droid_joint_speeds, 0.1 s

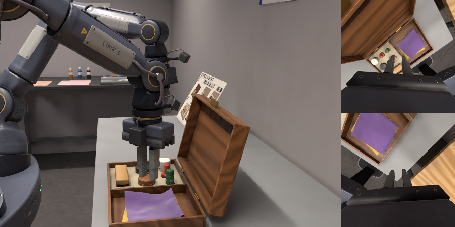R joints -14 27 -2 100 -22 59 -19, 455 -154 1045, 0 0 -100, 70 -71 0, 20. L joints -7 33 19 79 -27 71 -12, 529 90 1130, 11 -11 -99, -70 -72 0, 20. Torso joints 582. Base. Camera 372 -901 1366, 17 96 -24, 98 -17 1

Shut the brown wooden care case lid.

[0.00, -0.28, -0.24, 0.12, 0.11, 0.06, 0.74, 0.81, -0.24, 0.05, -0.25, -0.65, -0.03, 0.21, 0.84, 0.82, 0.000, 0.000, 0.000, 0.00]
